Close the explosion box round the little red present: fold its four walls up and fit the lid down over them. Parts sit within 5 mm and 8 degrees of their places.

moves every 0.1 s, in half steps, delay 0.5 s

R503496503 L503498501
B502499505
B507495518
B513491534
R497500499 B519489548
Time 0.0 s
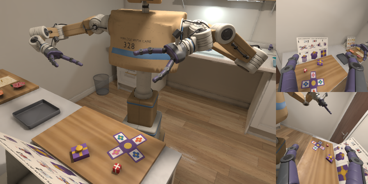C532 R417582448581527447455470416126t500426646i500574647e374565543 L507559392411529466457469585126t500575646i500426647e617564423

L498498501 B524487558
B527485565
B526485565
B523486557
B519488548
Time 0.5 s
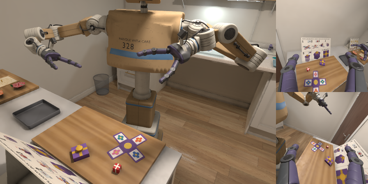C532 R418582439584527453461470413126t500426646i500574647e369565533 L512559389414529459451469582126t500575646i500426647e619564427

B513492533
B506496516
hold
hold
hold
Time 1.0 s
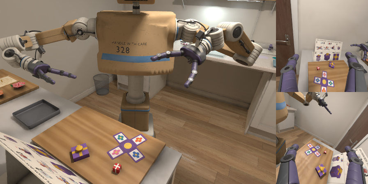C532 R426582406593527475484470406126t500426646i500574647e356565483 L529559381426530440433469567126t500575646i500426647e625563445

hold
hold
hold
hold
hold
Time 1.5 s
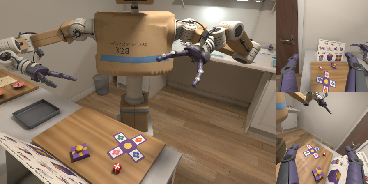C532 R428582403594527478486470406126t500426646i500574647e355566477 L532559381428529437431470566126t500575646i500426647e625563447

hold
hold
R500504504e502514496 L502506502e498510498
R502520504e506540492 L502520502e496528496
R502536502e508558490 L502536504e496544498
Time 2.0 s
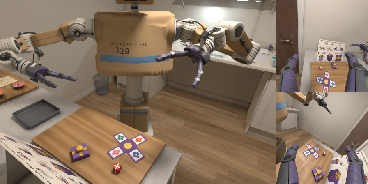C532 R427582403594527478486470406126t500426646i500574647e355565477 L531559380428529438431469566126t500575646i500426647e625563447

R502544502e508562490 L500546504e498550500
R502544504e506558492 L500544502e498550500
R502538504e504550494 L502538502e498544498
R502534504e504550492 L502534502e498542496
R500530504e504552492 L502532504e496540494
R500518504e504542490 L502518504e496530492
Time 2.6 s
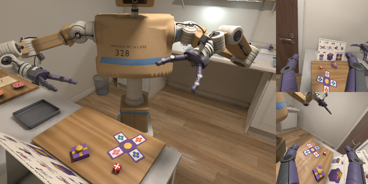C532 R427587403594527477486470406126t500426646i500574647e356573476 L531564381428530438431469565126t500575646i500426647e624569447

Re502520492
hold
hold
hold
hold
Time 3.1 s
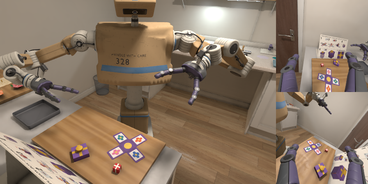C532 R427599403594527477486470406126t500426646i500574647e358589475 L531576380428530438431469565126t500575646i500426647e624581446

hold
hold
hold
hold
hold
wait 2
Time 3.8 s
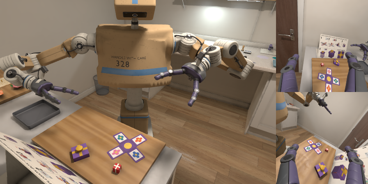C532 R427600403594527478486470406126t500426646i500574647e358591474 L531577381428529438431469566126t500575646i500426647e624583446

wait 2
R522490498488494506500t500510500i500490500 L492510500512494512500t500489500i500511500
R546484493476488514500t500512500i500488500 L482524496526488526500t500488500i500512500
R566480489466482521500t500511500i500489500 L474538492539482537500t500489500i500511500
R580480489458476525500t500508499i500490499 L468548489549476545500t500493500i500510500
R582486491453472529500t500506500i500489500 L464554489555474549500t500494500i500511500
R576492495453470529500t500505500i500489500 L464552491555474549500t500495500i500511500
R570502501453470529500t500506500i500488500 L464552491553472547500t500494500i500510500
R562512505455468529500t500507500i500489496e533484429 L462552489553470545500t500493500i500504500
R554520507455468531500t500508500i500489491e527470440 L460554491555470543500t500492500i500504500
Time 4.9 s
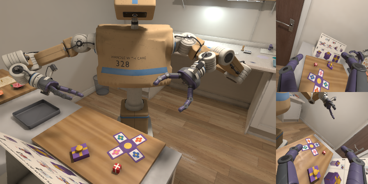C532 R438597401592534482501451413106t500438646i500561647e358589468 L526583379428529437435441548106t500562646i500439647e621588444

R546530507457468531500t500508500e525466448 L460554489557468543500t500502500i500504500
R538538507459468531500t500508497i500496493e527474454 L460554489555466543500t500493500i500519498
R532546507457468531500t500508493i500497495e527476458 L458556489553464541500t500498500i500501500
R522554504459468531500t500508491e523476466 L458556489553462539500t500496499i500496500
R516560502459468533500e527480466 L456558489553458541500
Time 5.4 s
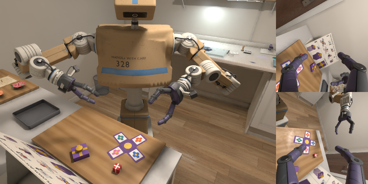C532 R457599400584553490540425447078t500449646i500543645e366586447 L516599375432531434466407491083t500551647i500452647e610601441

R508562500459470535500t500503495e525486470 L456558487549456539500
R502566498461470535500t500502499i500498499e529490470 L456560487549456537500
R494570494461470535500t500504503i500491498e528500474 L454562487547452537500
R488572492461470537500t500499500i500501500e528500476 L452564485545448537500
R480570490463470539500t500499498i500503501e526504478 L452566485541446537500
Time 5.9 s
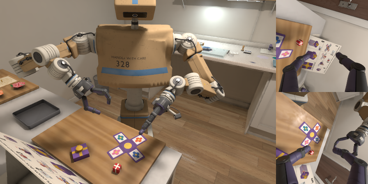C532 R465613400569572489572431495057t500462638i500535635e373578435 L504615371441542431515422440073t500547646i500457647e594613439

R476568486463472539500t500499496e526504480 L452566485537444535500
R478556488469478533500e520504484 L462554487526450528500
R480542490476482528500e518504488 L468542489518458522500
R486530492482488520500 L478530494512470516500
R492518496488494512500 L488516496506482510500
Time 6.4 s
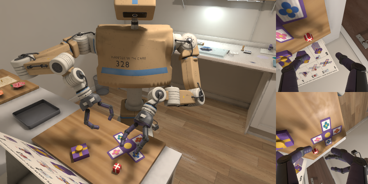C532 R462635397544586475585469543053t500464636i500533634e381577427 L490636366456556430571474435075t500546646i500454647e569623442

R498508500494496508500 L496506498502490506500
hold
hold
hold
hold
